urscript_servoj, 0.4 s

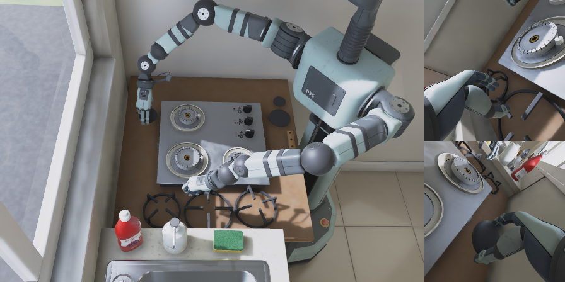R joints 111 61 10 69 -10 -38 -92, 486 -486 109, 0 0 -100, 75 66 0, 68, tips 12 -3 105, 20 77 105, 5 77 105, -8 36 47. L joints 94 -4 49 67 20 -1 -58, 554 -106 106, -2 0 -100, -64 77 2, 43, tips 13 -11 104, 20 -67 105, 5 -67 105, -8 -34 56. Torso joints 825. Base. Camera 1057 411 1429, -42 -40 -81, -75 66 6
servoj([1.9440, 1.0695, 0.1785, 1.1971, -0.1794, -0.6623, -1.5986]) # right
rq_move(41) # right
set_thumb([0.012, -0.003, 0.105]) # right
set_index([0.020, 0.077, 0.105]) # right
set_middle([0.005, 0.077, 0.105]) # right
set_ring([-0.008, 0.036, 0.047]) # right
servoj([1.6465, -0.0783, 0.8623, 1.1712, 0.3518, -0.0246, -1.0044]) # left
rq_move(119) # left
set_thumb([0.013, -0.011, 0.104]) # left
set_index([0.020, -0.067, 0.105]) # left
set_middle([0.005, -0.067, 0.105]) # left
set_ring([-0.008, -0.034, 0.056]) # left
set_torso([0.825])
set_base([0.000, 0.000, 0.0000])

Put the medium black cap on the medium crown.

servoj([2.5039, 1.1658, -0.3436, 1.6022, -0.0933, -0.5908, -1.8961]) # right
rq_move(87) # right
set_thumb([0.013, 0.015, 0.106]) # right
set_index([0.019, 0.067, 0.105]) # right
set_middle([0.005, 0.068, 0.104]) # right
servoj([1.6445, -0.0774, 0.8612, 1.1695, 0.3500, -0.0252, -1.0058]) # left
rq_move(118) # left
set_index([0.020, -0.068, 0.105]) # left
set_ring([-0.009, -0.033, 0.056]) # left
set_base([0.000, 0.000, 0.0005])
